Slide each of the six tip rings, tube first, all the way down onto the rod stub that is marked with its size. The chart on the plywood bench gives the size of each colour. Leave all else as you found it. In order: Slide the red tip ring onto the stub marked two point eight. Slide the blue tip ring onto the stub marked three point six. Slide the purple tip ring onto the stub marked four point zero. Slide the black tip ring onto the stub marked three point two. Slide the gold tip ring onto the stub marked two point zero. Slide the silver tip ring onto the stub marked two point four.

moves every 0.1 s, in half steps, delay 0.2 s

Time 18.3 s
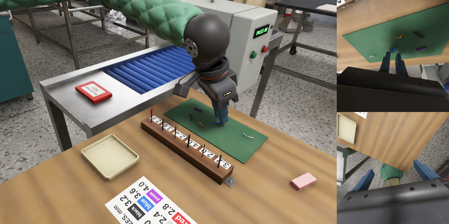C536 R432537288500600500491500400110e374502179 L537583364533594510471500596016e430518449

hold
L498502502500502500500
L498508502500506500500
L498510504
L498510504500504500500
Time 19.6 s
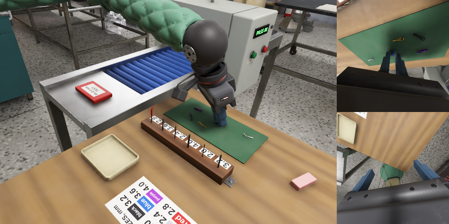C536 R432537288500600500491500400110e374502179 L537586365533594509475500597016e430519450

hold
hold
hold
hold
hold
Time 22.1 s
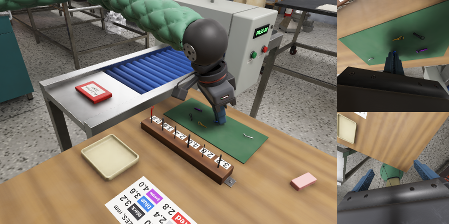C536 R432537288500600500491500400110e374502179 L537584365533594509475500597003e430519450

L484398495497534522500e505474476
L469412486498558538500e512490461
L459448480503578552500e523506435
L453478476511588557500e533514404
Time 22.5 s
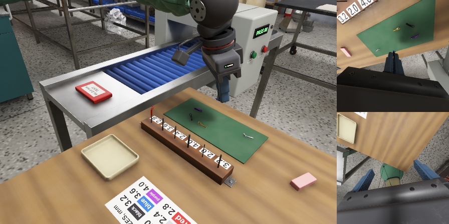C536 R432537288500600500491500400110e374502179 L535566364524597503491499600003e429512450

L451498475521592559500e534516382
L447502477529592557500e531508370
L443502477537592550500e521474365
L445502479544590540500e505434364
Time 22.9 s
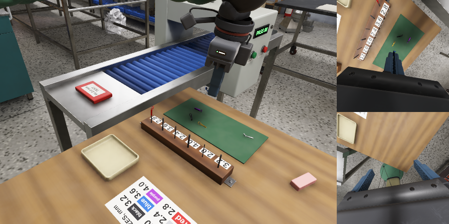C536 R432537288500600500491500400110e374502179 L526562359487599508551499586003e433512437

L445496483552590531500e495424374
L447496489555588523500e493446402
L447502491557588517500e492460428
L449508491559586509500e489460445
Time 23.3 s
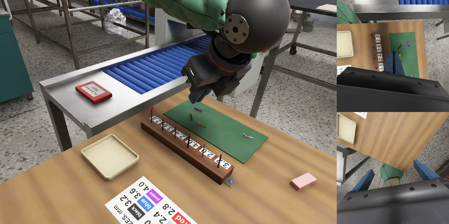C536 R432537288500600500491500400110e374502179 L515563354480584550592499539003e434500415

L454510492556582499500e486456459
L455510490552578491500e482454467
L464512494541566488500e485464473
L470516494533554488500e489476475
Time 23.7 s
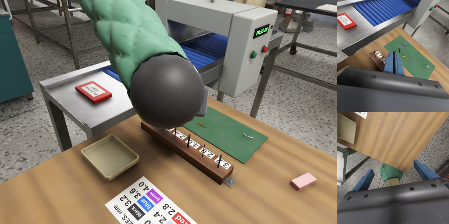C536 R432537288500600500491500400110e374502179 L506565352517556581598499480003e430487406

L480522497522536491500
L486526499514524493500
L494520502506512496500
L496512502
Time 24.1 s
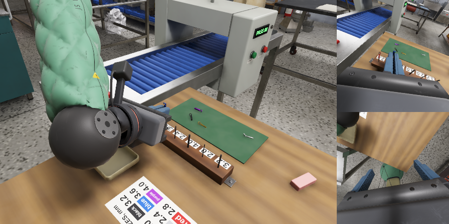C536 R432537288500600500491500400110e374502179 L501569350549536579585500447003e427479403

hold
hold
hold
L498498502
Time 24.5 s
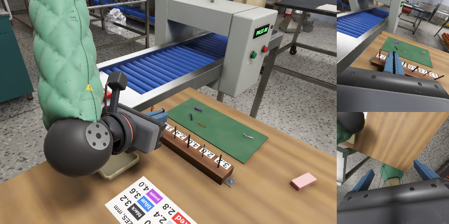C536 R432537288500600500491500400110e374502179 L500572350553534578583500444003e427480403

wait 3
L498500500
hold
L498502502
L498502502
L498504502
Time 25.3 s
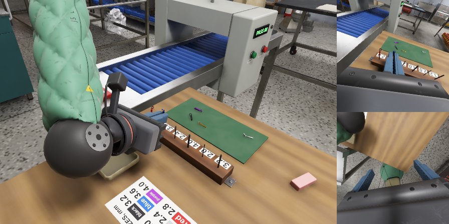C536 R432537288500600500491500400110e374502179 L500572350552534578583500444003e427481402

L498502502
L498504502
L498506502
hold
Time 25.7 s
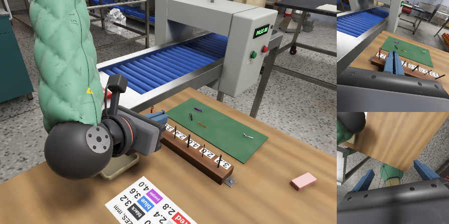C536 R432537288500600500491500400110e374502179 L500573350553534578583500444003e427481402

L498508502
hold
hold
L498502502
L498498502
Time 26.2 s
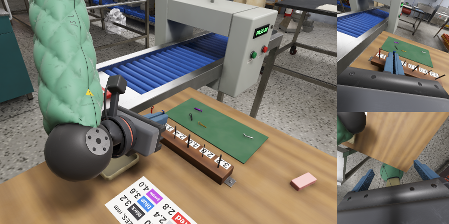C536 R432537288500600500491500400110e374502179 L500573350553533579583500444003e428481402

hold
hold
L496498502
hold
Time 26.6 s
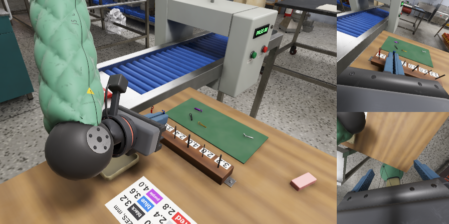C536 R432537288500600500491500400110e374502179 L500573350552534578583500444003e428481402

hold
L498500504
hold
hold
L500498504
hold
L500500502
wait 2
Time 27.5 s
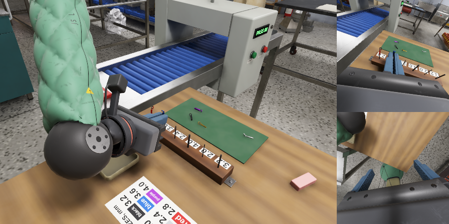C536 R432537288500600500491500400110e374502179 L500573350552534578583500444003e428481403

L498498502
L498498502
L498500504
hold
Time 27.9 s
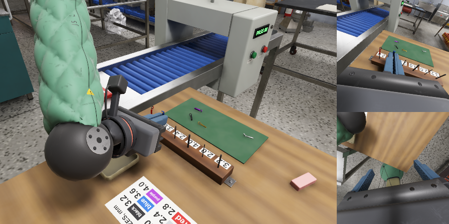C536 R432537288500600500491500400110e374502179 L500573350552534578583500444003e428482402

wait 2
L498500502
L498502502
L498506502
L498508502
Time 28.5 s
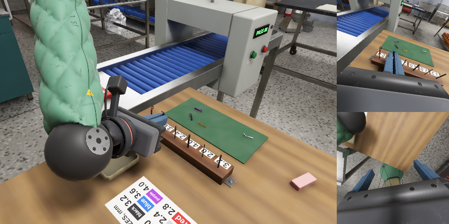C536 R432537288500600500491500400110e374502179 L500574350552534578583500444003e428482402

L498510502
L498508502
L498508502
L498508502
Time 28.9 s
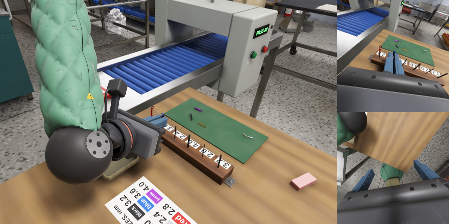C536 R432537288500600500491500400110e374502179 L500575350553534578583500444003e428483402

hold
hold
hold
hold
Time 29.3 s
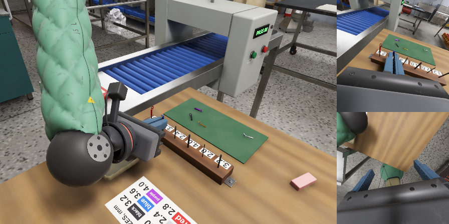C536 R432537288500600500491500400110e374502179 L500576350553533578583500444003e429483402

L498500502498500500513
hold
hold
hold
hold
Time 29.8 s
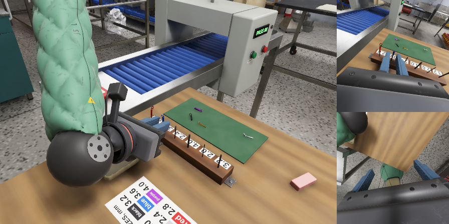C536 R432537288500600500491500400110e374502179 L500577350553534578583500444016e429484402

hold
hold
hold
L496482498e501500486
L496466496498502502500e496488494
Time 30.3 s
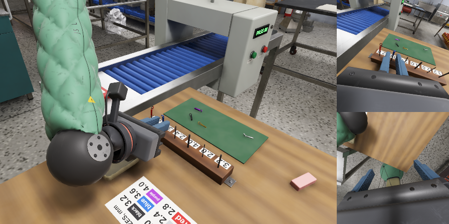C536 R432537288500600500491500400110e374502179 L500576350553534578583500444016e429483402

L500444502490512509500e488472531
L509438516479524517500e480466579
L520448533466538530500e475472634
L528470545460550540500e475498666
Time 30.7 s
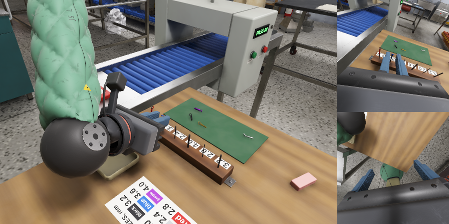C536 R432538288500600500491500400110e374502179 L500571349554537575581501442016e426479405

L535484548459556550500e475524676
L535492546461558556500e477546661
R500498500 L532494542467560560500
L532494542473560562500
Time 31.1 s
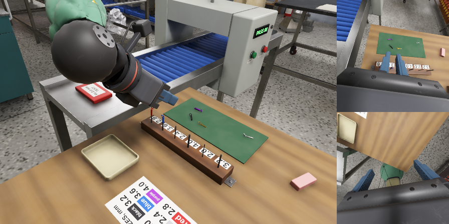C536 R432537288500600500491500400110e374502179 L505564357559568544558502419016e420475437

L530494540479556561500
L532496544487556563500
L531500546493556564500
L533510546502558566500e553568437
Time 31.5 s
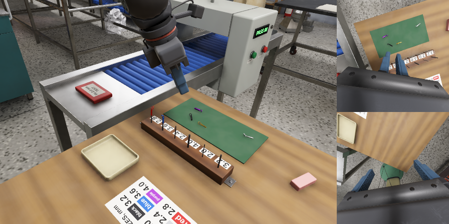C536 R432537288500600500491500400110e374502178 L512562365533594508520501402016e416486459

L534526542508560566500e567570396
L530546532511554557500e566572380
L521564525512538541500e554570393
L511568519511524525500
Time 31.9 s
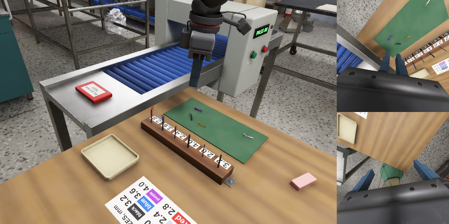C536 R432537289500600500491500400110e374502179 L519565375488599503479500402016e425499451

L503560512507512512500
R496494504 L498544506
L498528502
R498498504 L498512502502500498500
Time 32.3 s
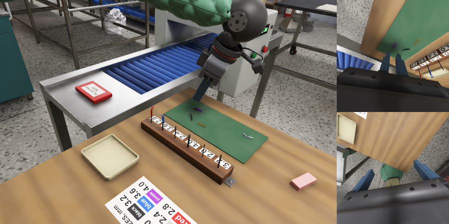C536 R432537288500600500491500400110e374502179 L523578379469594513460499408016e432509439

hold
R498498502 L498500502
hold
R498496502
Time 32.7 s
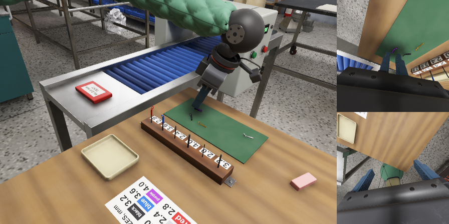C536 R432537288500600500491500400110e374502179 L523583379469594514459500409016e432511438

hold
hold
L498496500
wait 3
L496502502500502500500
L496508502500504500500
L496510502500504500500e509516477
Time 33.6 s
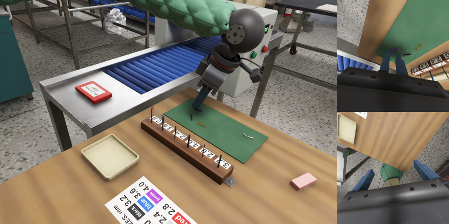C536 R432537288500600500491500400110e374502179 L523583379469594514459500409016e432511438

L496510500500504500500e509514476
L496506500
L496504502
L498502502
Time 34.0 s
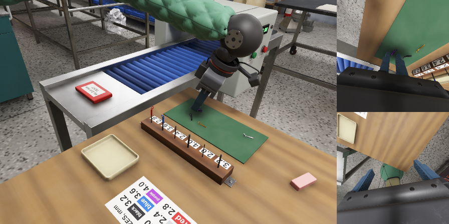C536 R432537288500600500491500400110e374502179 L523585379469594515457500410016e433511438

hold
hold
L498498502500500500484
hold
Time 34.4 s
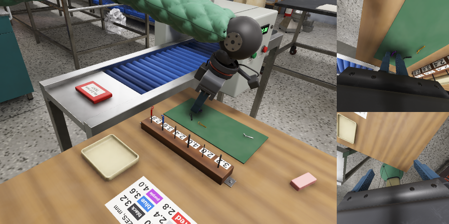C536 R432537288500600500491500400110e374502179 L523586379469594515457500410016e433512438

hold
L496496502
hold
hold
hold
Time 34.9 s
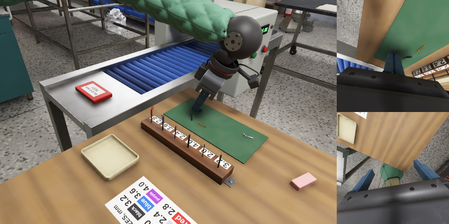C536 R432537288500600500491500400110e374502179 L522586379469594515457500410004e433512438

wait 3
L498484502
L498464502
L498428500498498498500e501482482
L496404494496494492500e495466490
L489396477491482474500e481454525
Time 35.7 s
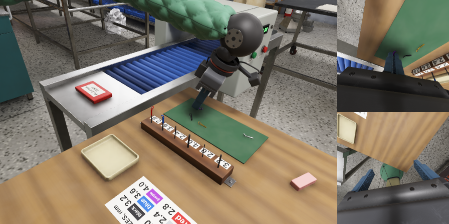C536 R432537288500600500491500400110e374502179 L523583379469594515457500410004e432511438

L484408455483468453500e467448558
L481446441480456435500e460454574
L478480431482450425500e461458564
L480502429488450425500e472460532
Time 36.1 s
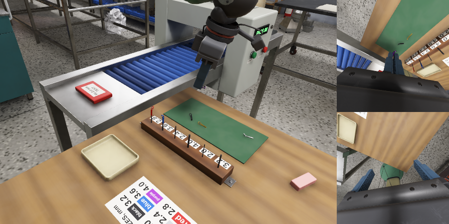C536 R432537288500600500491500400110e374502179 L521565374485599507468502405004e427499446

L484504431494454426500e484454495
L485504437500458434500
R498498500 L485504437507458436500e519480435
L485504439513458435500e535502412
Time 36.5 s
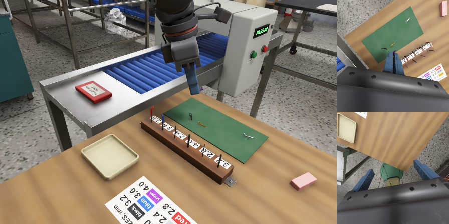C536 R432537288500600500491500400110e374502179 L518563360536593503503502400004e419488455

L487508437518456431500
L487510439522456433500
L487516449523460445500
R498496502 L490520462522468459500
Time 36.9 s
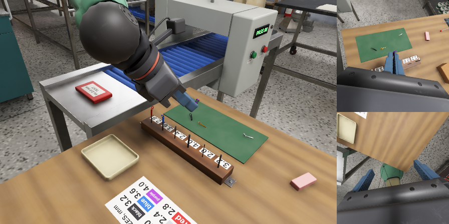C536 R432537288500600500491500400110e374502179 L515564347570567525533501406004e423483440

L493522476516478471500
L493524488511486481500
L496518498
L498510502
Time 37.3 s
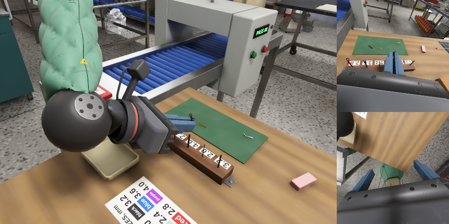C536 R432537288500600500491500400110e374502179 L514568338578538549553500415004e429485414

L498504502
Le505512484
hold
L498496502
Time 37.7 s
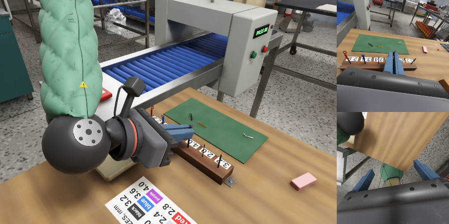C536 R432537288500600500491500400110e374502179 L513572337578534552556500417004e430488410

L498496502
hold
hold
L498500502
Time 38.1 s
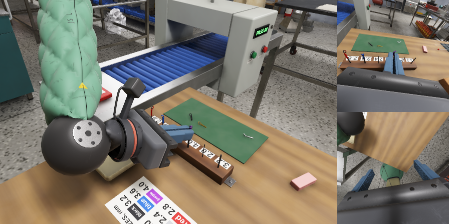C536 R432537288500600500491500400110e374502179 L513572337578534553556500417004e430487410

L498502502
L500502502
L500502502
L498502502
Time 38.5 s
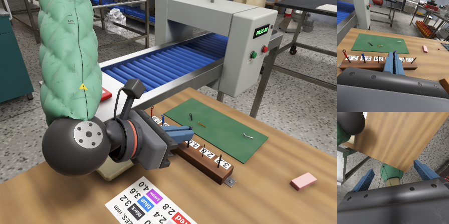C536 R432537288500600500491500400110e374502179 L513572337578534553556500417004e430487410

L496504502
L496506502
hold
L496508502
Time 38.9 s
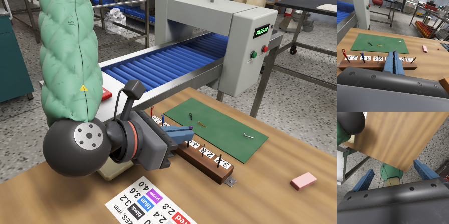C536 R432537288500600500491500400110e374502179 L514572337578533553556500417004e430488409

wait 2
L498504502
L498498502
hold
L496498502
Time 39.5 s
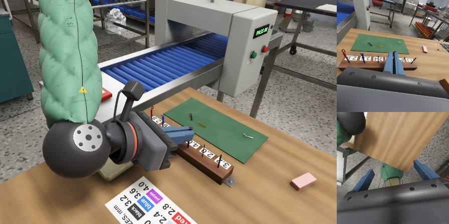C536 R432537288500600500491500400110e374502179 L514572337578533553556500417004e430488409

hold
hold
hold
L498500504
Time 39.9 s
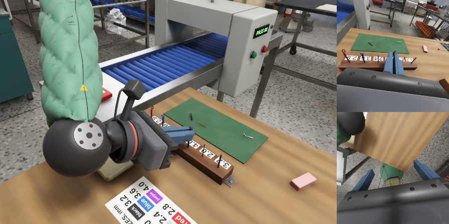C536 R432537288500600500491500400110e374502179 L513572337578534553556500417004e430488410

hold
L500500504
hold
L500500502
hold
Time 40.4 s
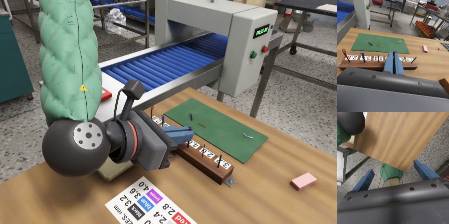C536 R432537288500600500491500400110e374502179 L513573337578534552556500417004e430488410

L500500500
L498498500
hold
L498498502
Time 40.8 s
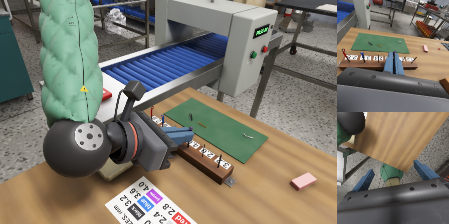C536 R432537288500600500491500400110e374502179 L513573337578534553556500417004e430488409

L498500502
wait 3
L498504502
L498506502
L498508502
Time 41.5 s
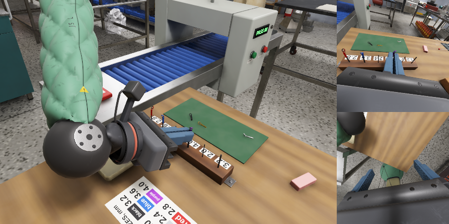C536 R432537288500600500491500400110e374502179 L513573337578534553556500417004e431488409

L498512502
L498516502
L498514502
L500508502
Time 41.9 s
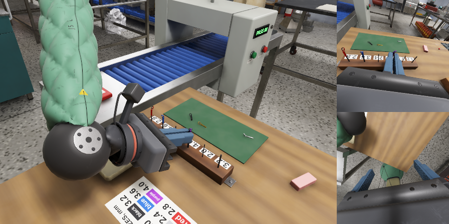C536 R432537288500600500491500400110e374502179 L513574337578533553556500417004e431489409

hold
L500506504
hold
hold
